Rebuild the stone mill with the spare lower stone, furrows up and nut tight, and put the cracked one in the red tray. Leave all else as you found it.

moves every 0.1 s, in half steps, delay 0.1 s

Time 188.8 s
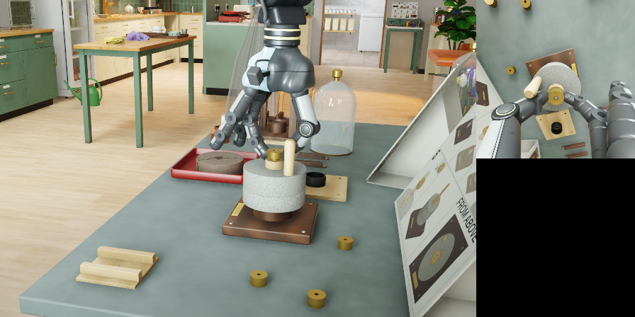C517 R517565469500600500416500554023t500476675i530607671m500522678r470594676e453427536

R501500498500496500500t500508498m500487496
R501500498500490500500t500499500i500501500m500500501e498502503
R501500498498484499500m500501500e498502503
R500500500498472499500
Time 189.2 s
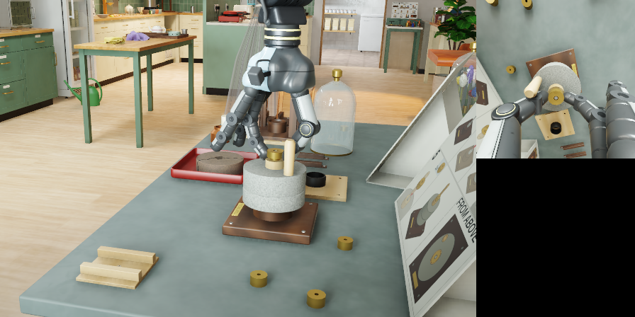C517 R517565469500600500414499551025t500475676i530604673m500524679r470594676e454427536

R500500500500456500500t500499499m500500499e502496497
R500500497500438500500t500498499i500499501m500501499
R500500497500424500500t500494500i500504498m500505499r500507497e504490491
R501500498500416500500i500511492r500518490
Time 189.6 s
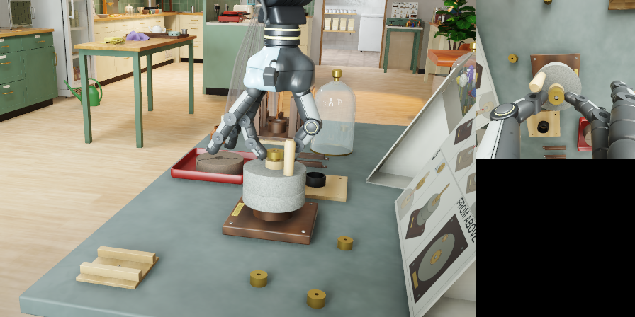C517 R517565469500600500403500524029t500474675i530607671m500526678r470594676e454426536

R500500500500414500500i500508494m500504500r500520489e506490489
R500500500500430500500i500513490m500501500r500518488
R497500500500462500500r500513490
Rr500509493
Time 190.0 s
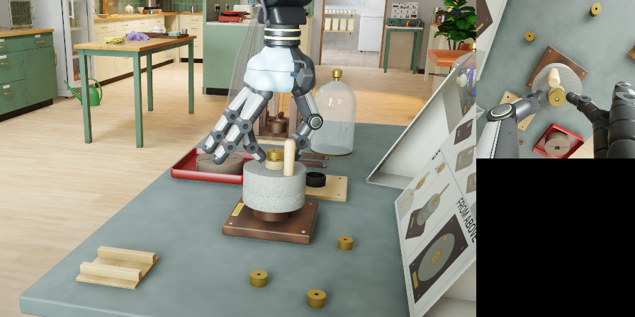C517 R518565469500600500406500467038t500469675i530614666m500530678r470615665e454424534

Ri500505496r500506495
Ri500504496
Rt500502500m500498500
R501498498500504500500t500506500m500494500r500501499
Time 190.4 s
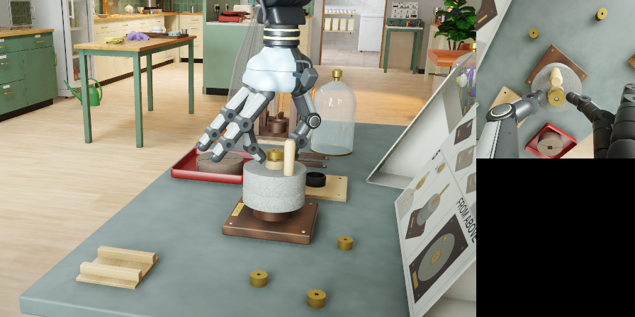C517 R517565469500600500407500462038t500469675i530622659m500530678r470624658e455423534

R501498498500506500500t500509500m500491500
R500500500500510500500t500501500m500499500
R500500500500520500500t500506498i500497503m500489496r500496503
R500500500500534500500t500512495i500493506m500478491r500493506e498510506
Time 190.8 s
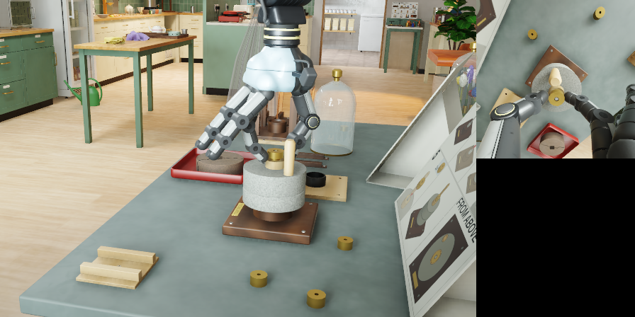C517 R517565469500600500406500466027t500475675i530624657m500526678r470625657e455423534

R500500500500546500500t500520492i500493506m500468486r500493506
R502498501500552500500t500518493i500492506r500492506
R502498501500554500500t500520492i500492506m500468486r500492506e497510508
R502498501500556500500i500492506r500492506
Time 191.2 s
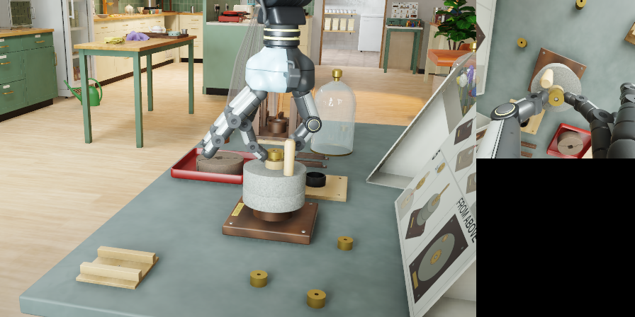C517 R517565468500600500400500495023t500477674i530617663m500523677r470617664e454425535

R500498503501558498500i500492505r500492505
R502498501501558498500i500492505r500492505e495506506
R500498500500552500500i500492505r500492505
R501498498500542500500i500492505r500492504
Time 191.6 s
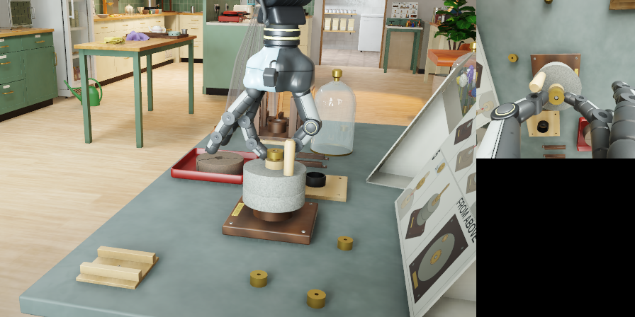C517 R517565469500600500406500534023t500477674i530607670m500523677r470607670e454426536

R501498498500528500500
R500498497500514500500
Ri500499500r500495502
hold
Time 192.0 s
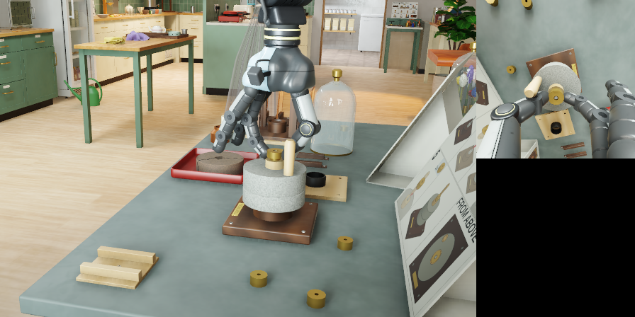C517 R517565469500600500415500553023t500477674i530599675m500523677r470599675e453427536

hold
Rt500511496i500499500m500482493r500501500
Rt500501500i500500501m500498500r500502499
Rt500499500m500501500r500502499
R500498500
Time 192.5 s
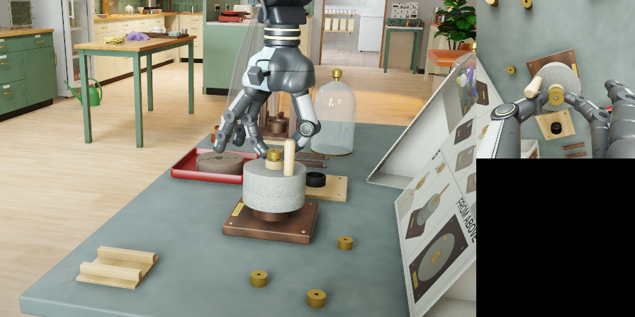C517 R517565469500600500415500553024t500476675i530599675m500524677r470596676e453427536

Rt500499500i500499500
R500496500t500499500m500500499
R500480500t500496500m500503500e492492507
R500458500t500489500i500513492m500509500r500514493
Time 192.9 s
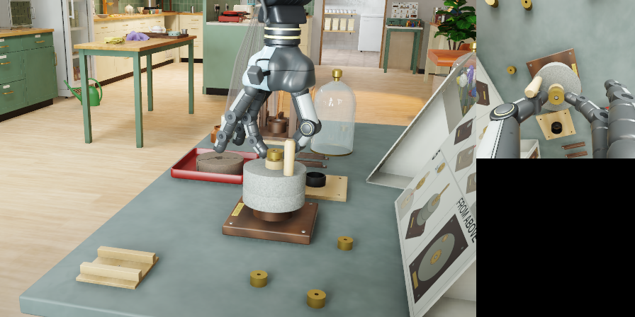C517 R517564469500600500416500554028t500475675i530598676m500526677r470597675e453427536

R500438500t500487500i500516490m500514500r500517490
R498426499t500486501i500516490m500513501r500516490e478452506
R494430501t500487501i500514489m500511501r500513490e477456508
R487440500t500487501i500510491m500510501r500511491e477460508
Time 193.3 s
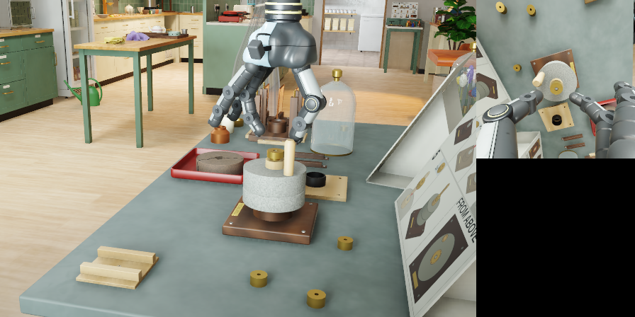C517 R517553468500600500416500554052t500463675i530613666m500538678r470612667e450419537

R476448499t500487500i500505496m500511500r500508493e477462508
R464452495t500487500i500506494m500511500r500505496
R448458496t500487500m500511500
R436462495t500491500
